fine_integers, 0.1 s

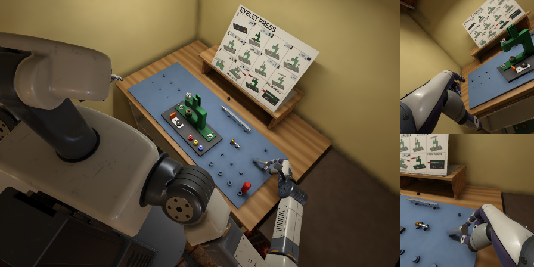R 427 -446 87, 27 55 -79, 90 -43 0, 10, tips 15 29 124, 15 63 125, 7 44 68, -10 40 60, -21 40 54. L 421 299 221, 32 -12 -94, -88 32 -34, 71, tips 15 12 123, 15 -105 123, 6 -44 74, -10 -41 66, -22 -40 59. Base. Camera -52 -281 961, 49 16 -86, 39 -92 5
42663,-44577,8658,-22719,-14271,-7806,960,1528,2900,12377,1518,6346,12483,677,4375,6763,-964,3986,5995,-2073,3964,5422,42055,29932,22131,-16699,23894,-4191,7131,1478,1193,12265,1468,-10518,12341,637,-4356,7396,-996,-4056,6642,-2163,-3961,5920,0,0,0

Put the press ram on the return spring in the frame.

42520,-39270,12261,-22679,-14271,-7830,0,2007,6478,10723,2248,2913,10821,677,4375,6464,-964,4086,5695,-2073,3964,5222,42027,29986,22115,-16704,23895,-4190,7139,1483,1195,12264,1463,-10522,12338,638,-4359,7387,-998,-4059,6656,-2146,-3961,5922,-1,-3,-1
